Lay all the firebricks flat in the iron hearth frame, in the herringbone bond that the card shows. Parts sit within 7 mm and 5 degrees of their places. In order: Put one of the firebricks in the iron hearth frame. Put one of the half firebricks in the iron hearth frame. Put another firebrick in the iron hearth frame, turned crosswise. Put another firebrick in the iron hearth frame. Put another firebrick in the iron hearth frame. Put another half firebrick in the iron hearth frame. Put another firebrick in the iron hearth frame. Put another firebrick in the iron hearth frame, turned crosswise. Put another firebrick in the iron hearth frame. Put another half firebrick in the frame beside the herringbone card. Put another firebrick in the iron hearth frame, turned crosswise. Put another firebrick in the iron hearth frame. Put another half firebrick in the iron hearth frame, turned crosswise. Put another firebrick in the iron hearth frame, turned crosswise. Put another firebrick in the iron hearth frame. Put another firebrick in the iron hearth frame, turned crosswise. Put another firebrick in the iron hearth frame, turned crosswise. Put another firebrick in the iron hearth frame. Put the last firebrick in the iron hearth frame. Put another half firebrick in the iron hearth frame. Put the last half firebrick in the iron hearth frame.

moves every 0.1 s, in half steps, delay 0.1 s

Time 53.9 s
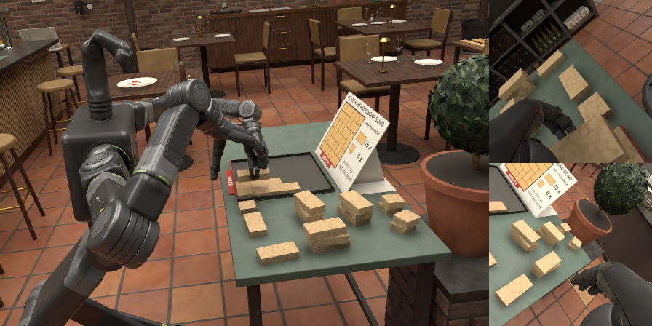C524 R485603489500600500586500551096t515488623i521606624m504606625r487607622l472604602e438597415 L494666622500600499490501599051t514487625i523421626m506421625r490457556l478458551e422613674

L480522635e461502515
L483530615e475506509
L487536584e486510503
L492530547
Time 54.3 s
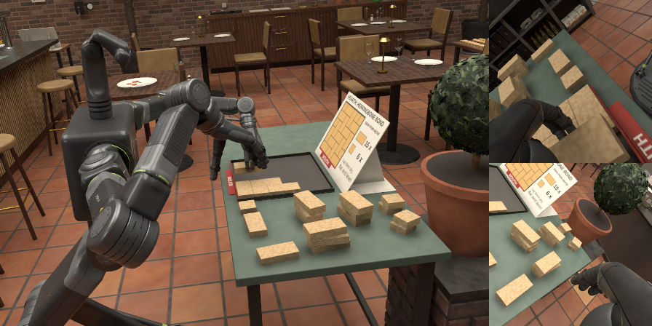C524 R485603489500600500586500551096t515488623i521606624m504606625r487607622l472604602e438597415 L490672647500600499490501599051t514487625i523421626m506421625r490457556l478458551e416614677

L498512517
L499500501
hold
hold
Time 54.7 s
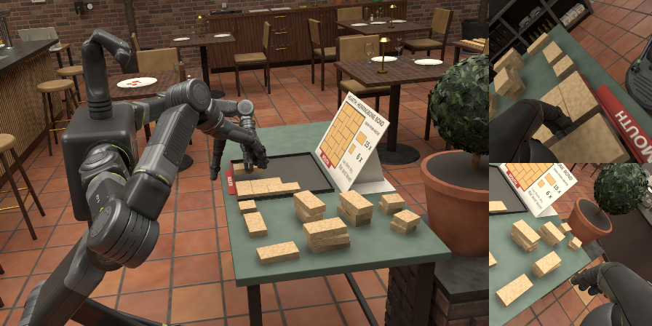C524 R485603489500600500586500551096t515488623i521606624m504606625r487607622l472604602e438597415 L490675651500600499490501599051t514487625i523421626m506421625r490457556l478458551e416615677

hold
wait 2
L500496497
hold
hold
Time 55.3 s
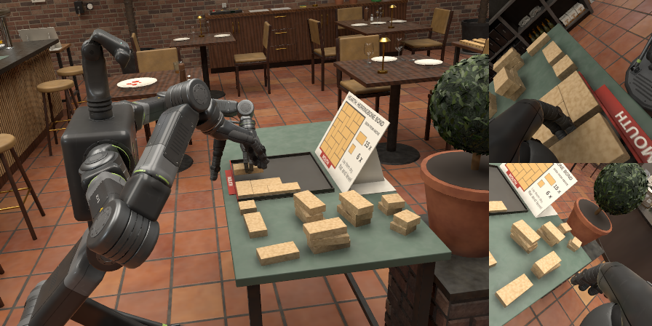C524 R485603489500600500586500551096t515488623i521606624m504606625r487607622l472604602e438597415 L490675651500600499490500599051t514487625i523421626m506421625r490457556l478458551e416615676

hold
L501510499501498499500
L503524500
L503532500
L500526500
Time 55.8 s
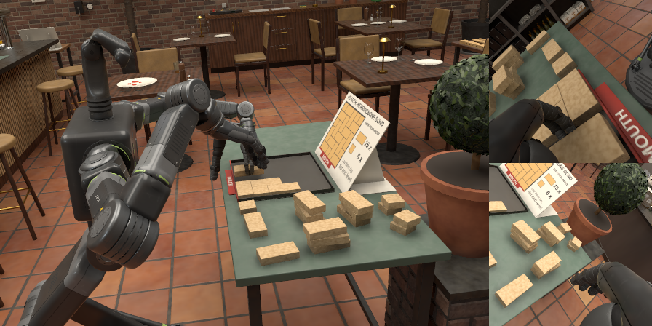C524 R485603489500600500586500551096t515488623i521606624m504606625r487607622l472604602e438597415 L490679651500600500489500599051t514487625i523421626m506421625r490457556l478458551e417617676

L496520499
L493512499
L493506499
L496502499
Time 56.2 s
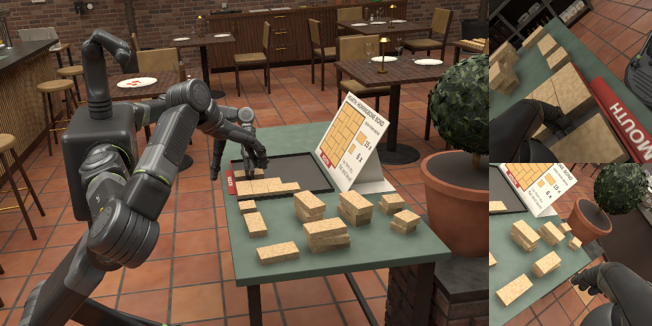C524 R485603489500600500586500551096t515488623i521606624m504606625r487607622l472604602e438597415 L490683651500600500489500599051t514487625i523421626m506421625r490457556l478458551e416618676

L497500500
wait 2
L499500499t501476495i500512498m500512497
Lt500492499i500504499m500504499
Lt500501500i500499500m500499500
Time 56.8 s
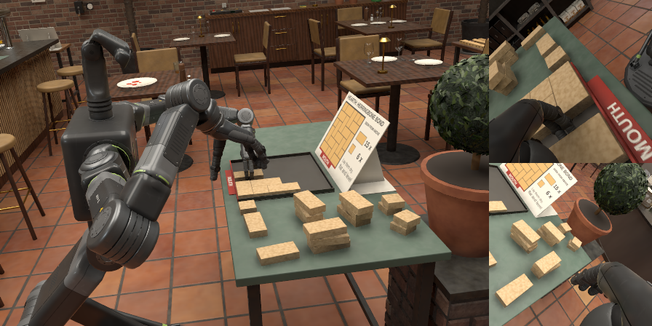C524 R485603489500600500586500551096t515488623i521606624m504606625r487607622l472604602e438597415 L489684651500600500489500599052t514488624i524421625m506421625r490457556l478458551e416618676

L499498501499500499500t500501500i500498500
L497492503489500498500t500501500i500498500m500498500
L495486506477500498500t500501500i500498500m500498500
L495484506470500497500t500505500i500495500m500494500r500501501l500501501
L494488503470500497500t501504500i500495500r500501502
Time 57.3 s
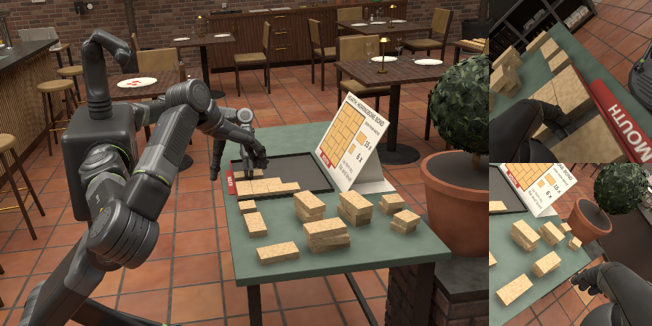C524 R485603489500600500586500551096t515488623i521606624m504606625r487607622l472604602e438597415 L489682651501599490489510599057t514490624i524418625m506418625r490457556l478458551e415620676

L497492492480500498500i500497500m500497500r500502506l500501504
L499496480t501500500r500501504
L503496473r500503504l501501506
L505498469t500498500r500501505e504492501
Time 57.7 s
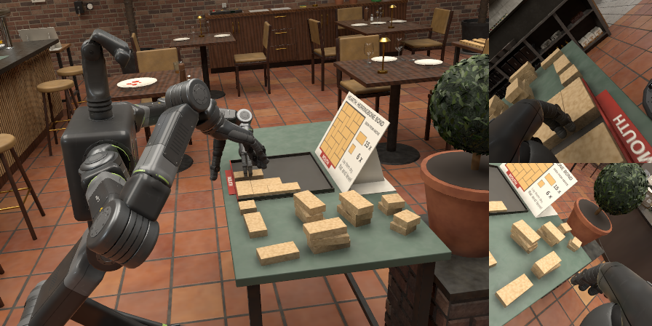C524 R485603489500600500586500551096t515488623i521606624m504606625r487607622l472604602e438597415 L488681650503598479489521597066t515495624i524414625m506413625r490459560l478460554e415621676

L503498467t500497500l501501504e504494501
L503498470t500496500r500499503
L501498476t500496500
L502498483t500496500
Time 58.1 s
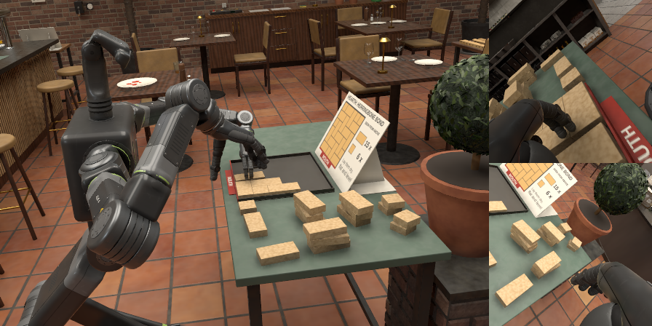C524 R485603489500600500586500551096t515488623i521606624m504606625r487607622l472604602e438597415 L489681643502598479489521597065t515493624i524414625m506414625r490460565l479461559e415620676

L500498492
hold
hold
Lt501496500
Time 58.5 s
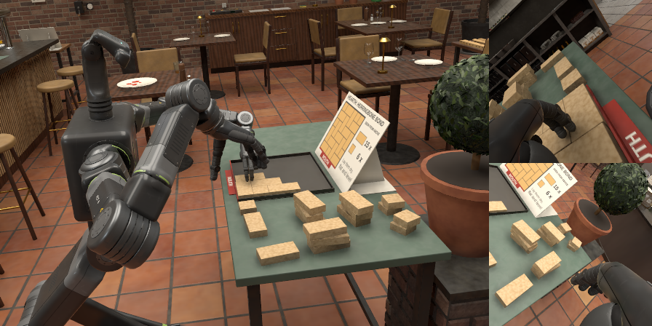C524 R485603489500600500586500551096t515488623i521606624m504606625r487607622l472604602e438597415 L489681642503598479489521597064t514493624i524414625m506414625r490460566l479461559e415621676

hold
L500494500t501502501i500495500m500495500
L499486504t501503501
L499474499501494499500t501504501
L498464485506484500500t500503500
L499462463511466502500t500502499
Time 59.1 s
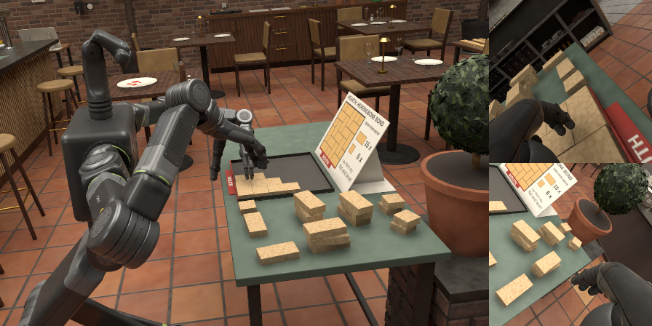C524 R485603489500600500586500551096t515488623i521606624m504606625r487607622l472604602e438597415 L489677641504598480485520597073t515497625i524409625m506409625r490460566l479461559e413619677

L499468442517450505500
L498478429519440506500
L499484425517440508500
L500490429513440509500e500474503
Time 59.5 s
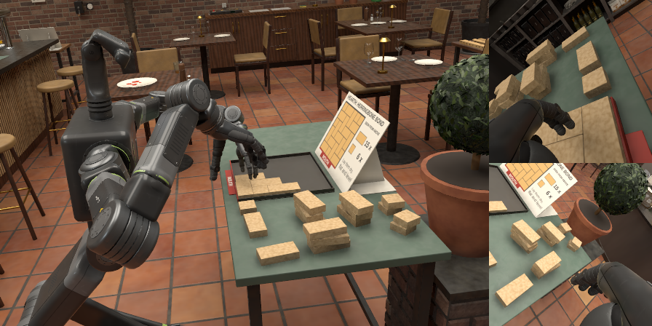C524 R485603489500600500586500551096t515488623i521606624m504606625r487607622l472604602e438597415 L489673629504600494450507586074t515498624i524409625m506409625r490460566l479461559e407614680

L502494431509440508500
L502496433506442505500
L501500432503442503500e528510491
L501502432501440501500e536532485
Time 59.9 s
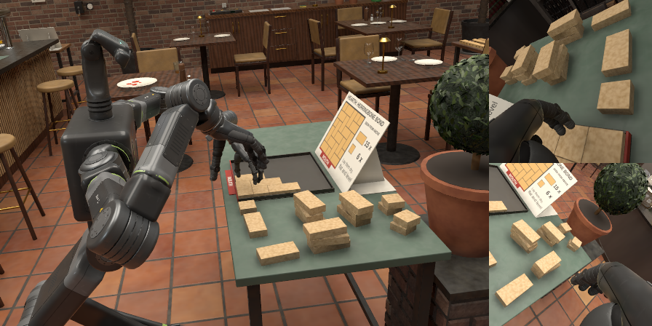C524 R485603489500600500586500551096t515488623i521606624m504606625r487607622l472604602e438597415 L489672616500600500421500561074t515498624i524409625m506409625r490460566l479461559e411611679

L500506429500434500500e546550477
L503508426500430500500
L503510423499428499500
L503514423500430497500
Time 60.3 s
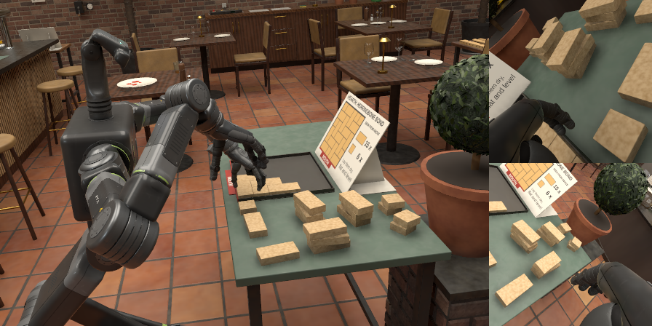C524 R485603489500600500586500551096t515488623i521606624m504606625r487607622l472604602e438597415 L489674601499600500402499519074t515498624i524409625m506409625r490460566l479461559e422621672

L502518433500440497500
L501524449500454500500
L500524470501470501500
hold
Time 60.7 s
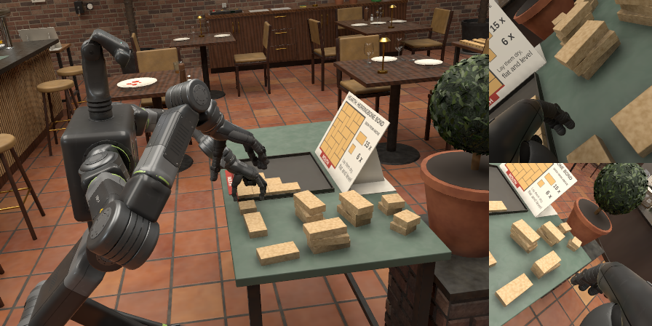C524 R485603488500600500586500551096t515488623i521606624m504606625r487607622l472604602e438597415 L490678591500600500401500488074t515498624i524409625m506409625r490460566l479461559e434629663

L499504499500496500500
hold
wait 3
L500500503
L499500504
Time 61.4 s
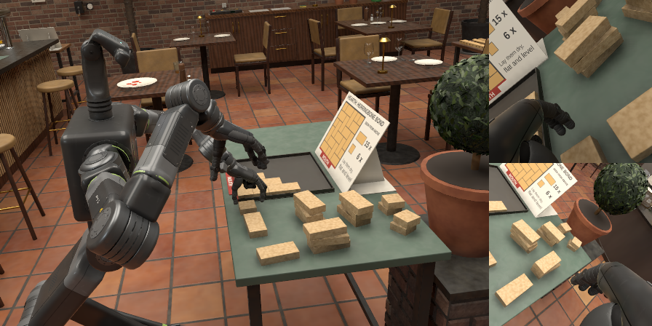C524 R485603488500600500586500551096t515488623i521606624m504606625r487607622l472604602e438597415 L489679590500600500401500484074t515498624i524409625m506409625r490460566l479461559e436631660

L499500504
hold
hold
L494504503500502500500
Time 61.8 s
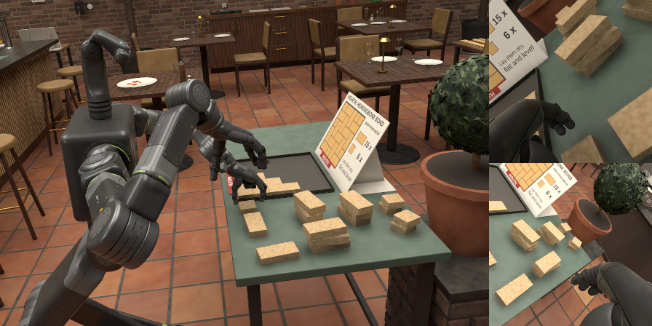C524 R485603488500600500586500551096t515488623i521606624m504606625r487607622l472604602e438597415 L490679590500600500401500485074t515498624i524409625m506409625r490460566l479461559e436631661

L487510505
L487520505500502500500
L493526502
L499520501
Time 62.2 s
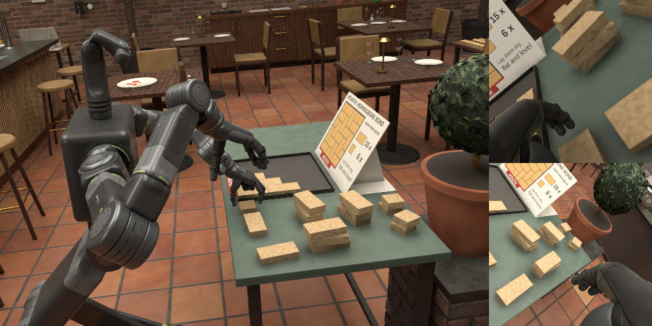C524 R485603488500600500586500551096t515488623i521606624m504606625r487607622l472604602e438597415 L488682590500600500401500486074t515498624i524409625m506409625r490460566l479461559e434632661

Le501498501
hold
hold
hold
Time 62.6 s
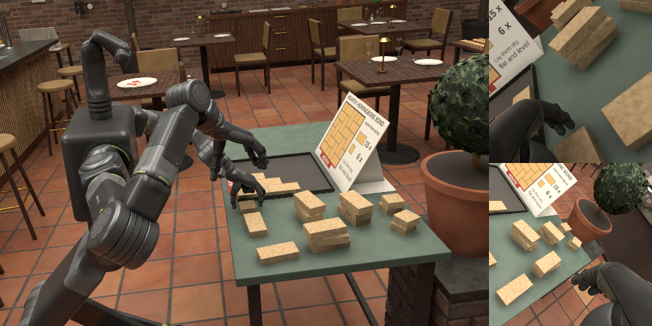C524 R485603488500600500586500551096t515488623i521606624m504606625r487607622l472604602e438597415 L488684590500600500401500486074t515498624i524409625m506409625r490460566l479461559e434633661

L499504501t500493500i500505500m500505500
L499508501t500488500i500511500m500511500
Lt500487500i500512500m500512500
Lt500488500i500512500m500512500
Lt500496500i500501500m500501499
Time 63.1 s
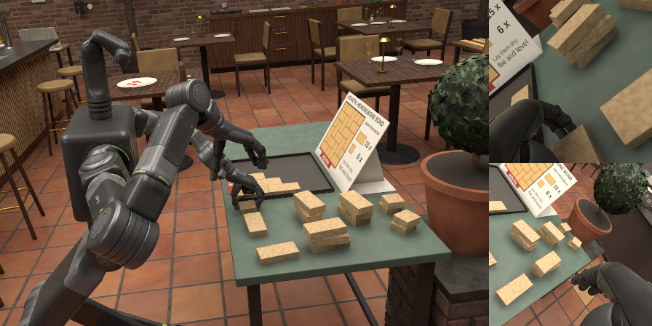C524 R485603488500600500586500551096t515488623i521606624m504606625r487607622l472604602e438597415 L488685590500600500401500486054t515488624i524419626m506419626r490460566l479461559e434633661

Lt501484498i499505499m500505498r500500498l500500498
Lt502472495i499511499m500510497r500500497
Lt502471494i499513498m500513497l501500497
Lt502470493i499517497m500516496r500500497
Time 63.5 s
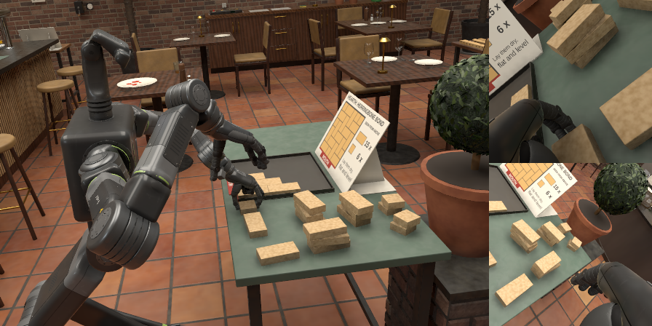C524 R485603488500600500586500551096t515488623i521606624m504606625r487607622l472604602e438597415 L488685590500600500401500486051t515485624i524419625m506419625r490460563l479461557e434633661

L500486506t502470493m500517496r500500497l501499498
L499464513l500500498
L500442535r500500497l500500498
L497432568
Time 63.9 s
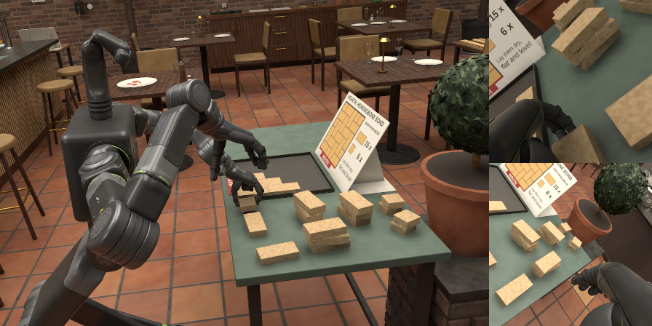C524 R486603488500600500586500551096t515488623i521606624m504606625r487607622l472604602e438597415 L488679593500600500401500486051t515486625i524420625m507420625r491460560l479461554e433630663

L496438598500502500500m499515497r499499497l500499498e429440565
L496452619e406440568
L497468629500502500500e394446560
L496480630500502500500t503469492m500515496r500499499l500499498
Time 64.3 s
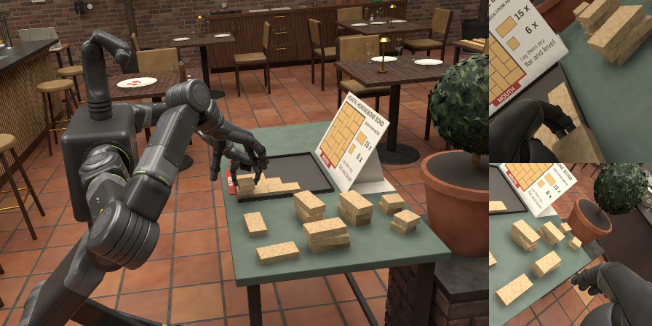C524 R485603489500600500586500551096t515488623i521606624m504606625r487607622l472604602e438597415 L488670611500600500401500487051t515486625i524420625m506420625r490459557l479460553e421621673

L496490630500502500500
L497498632500502500500
L497508629500502500500r500499499
L497516626500502500500
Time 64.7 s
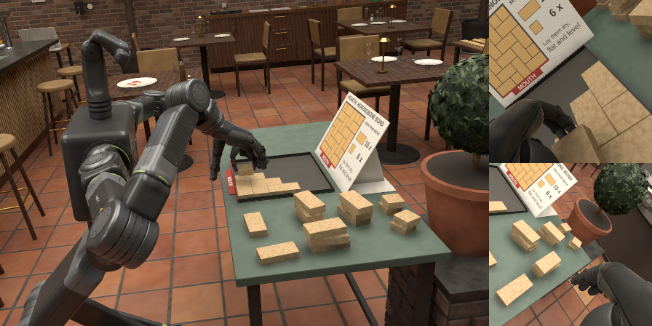C524 R485603489500600500586500551096t515488623i521606624m504606625r487607622l472604602e438597415 L487669641500600500401500489051t516486624i524420625m506420625r490458556l478459551e397613682

L498522608
L500528576
L499526542
hold
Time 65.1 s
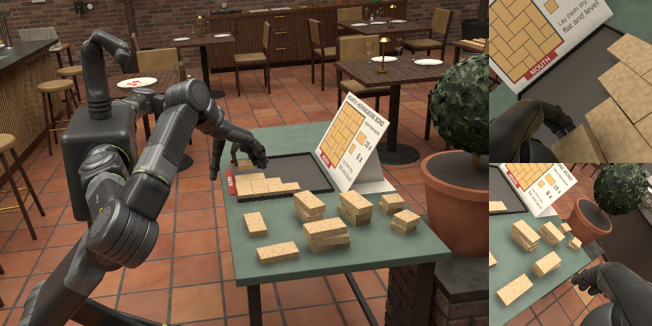C524 R485603489500600500586500551096t515488623i521606624m504606625r487607622l472604602e438597415 L487675657500600500401500489051t516486624i524420625m506420625r490458556l478459551e390611682

L500502503
hold
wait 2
L500498497500502500500
L501496496
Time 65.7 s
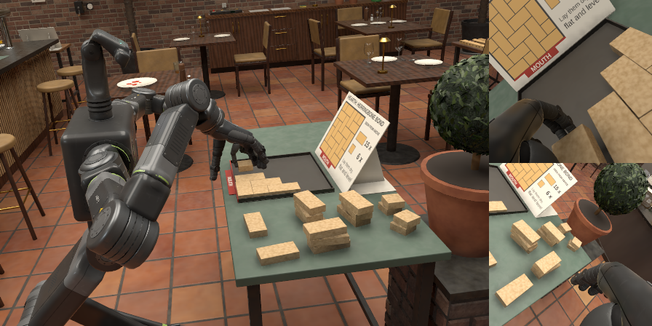C524 R485603489500600500586500551096t515488623i521606624m504606625r487607622l472604602e438597415 L487675658500600500401500489051t516486624i524420625m506420625r490458556l478459551e390611682

L501496496
hold
hold
hold
L500514500
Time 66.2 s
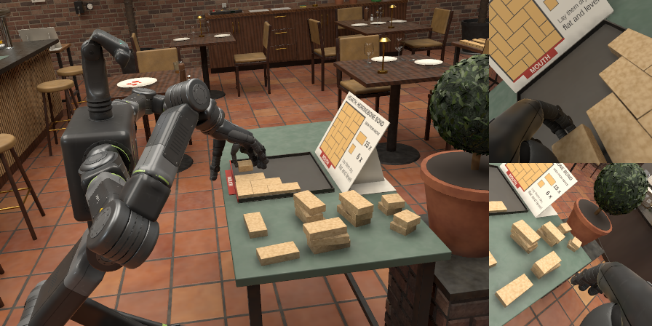C524 R485603489500600500586500551096t515488623i521606624m504606625r487607622l472604602e438597415 L487675657500600500401500490051t516486624i524420625m506420625r490458556l478459551e390611682

L499528501
L499536499
L500530497499500499500
L501522496
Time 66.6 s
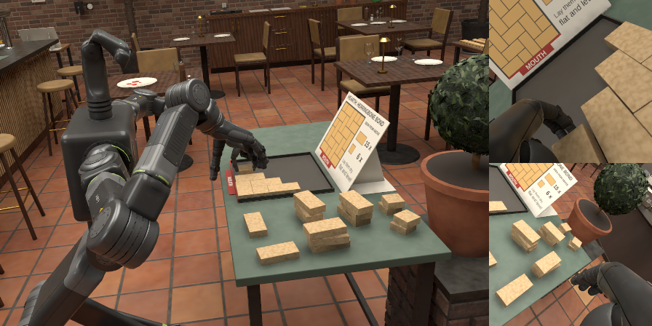C524 R485603489500600500586500551096t515488623i521606624m504606625r487607622l472604602e438597415 L487681657500600500401500490051t516486624i524420625m506420625r490458556l478459551e391613682

L500514497
L500508497
hold
L501500499
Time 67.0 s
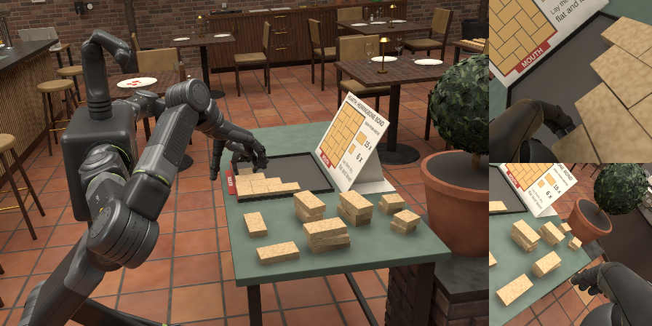C524 R485603489500600500586500551096t515488623i521606624m504606625r487607622l472604602e438597415 L487684657501600500401501490051t516486624i524420625m506420625r490458556l478459551e392614682

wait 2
L500500500t501484498i499508500m500508499
Lt501500500i500501500m500501500
Lt500501500i500499500m500499500
L499500499499498501500t500501500i500498500m500498500
L501496499500498506500t500501500i500498500m500498500
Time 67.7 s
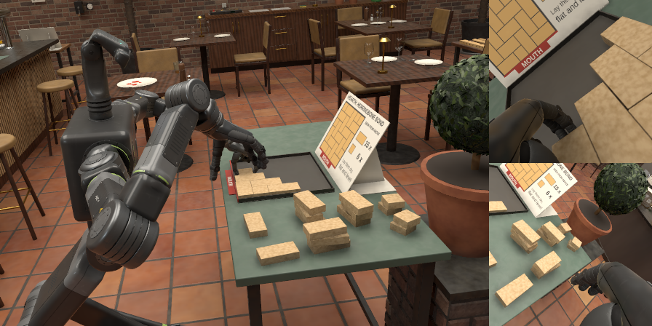C524 R485603489500600500586500551096t515488623i521606624m504606625r487607622l472604602e438597415 L487684657501600499401501490055t516488624i524419625m507419626r490458556l478459551e392614682

L501492499500500508500t500502500i500498500m500498500
L501490499499500510500t500506500i500495500m500495500r500500503l500500502
L499492499499500510500t500504500i500497500m500497500r500501504l500501503
L491496497r500503504l501502506
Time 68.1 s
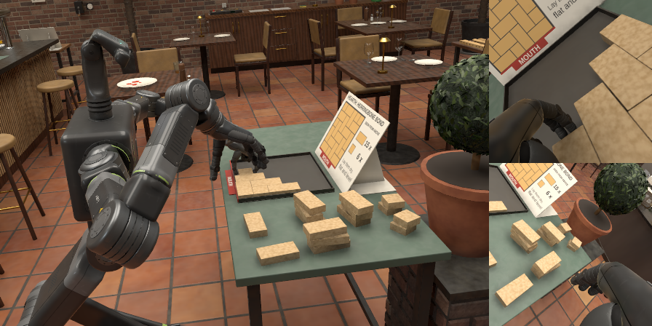C524 R485603489500600500586500551096t515488623i521606624m504606625r487607622l472604602e438597415 L487683656495600499401495489063t516492624i524414625m507414626r490458558l478459552e393614682

L482498499500500503500t499500500r500501505l500501504
L474498498
L473498497r500500504l500500502
L477498495t500499500r500500502
